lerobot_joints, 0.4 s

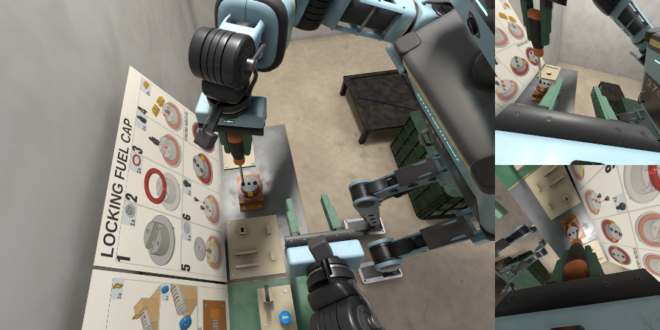R joints 146 5 -90 63 -72 101 -15, 574 -9 201, 1 0 -100, 96 -27 1, 29. L joints 82 54 -36 118 -54 57 -45, 459 117 171, -1 -97 -25, -100 1 1, 54. Torso joints 289. Base. Camera 558 311 649, 0 -53 -85, -99 11 -7
{"right_j1.pos": 145.5, "right_j2.pos": 5.2, "right_j3.pos": -90.3, "right_j4.pos": 62.8, "right_j5.pos": -72.2, "right_j6.pos": 100.7, "right_j7.pos": -15.2, "right_grip.pos": 26, "left_j1.pos": 82.2, "left_j2.pos": 54.1, "left_j3.pos": -36.1, "left_j4.pos": 117.5, "left_j5.pos": -54.3, "left_j6.pos": 56.9, "left_j7.pos": -45.2, "left_grip.pos": 49, "t1.pos": 288.8, "forward.pos": 0.0, "left.pos": 0.0, "turn_left.pos": 0.0}

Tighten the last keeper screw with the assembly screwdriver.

{"right_j1.pos": 147.9, "right_j2.pos": 5.2, "right_j3.pos": -94.8, "right_j4.pos": 63.5, "right_j5.pos": -68.1, "right_j6.pos": 97.9, "right_j7.pos": 28.3, "right_grip.pos": 0, "left_j1.pos": 82.2, "left_j2.pos": 54.0, "left_j3.pos": -36.1, "left_j4.pos": 117.4, "left_j5.pos": -54.3, "left_j6.pos": 57.0, "left_j7.pos": -45.3, "left_grip.pos": 49, "t1.pos": 289.1, "forward.pos": -0.1, "left.pos": 0.0, "turn_left.pos": 0.0}
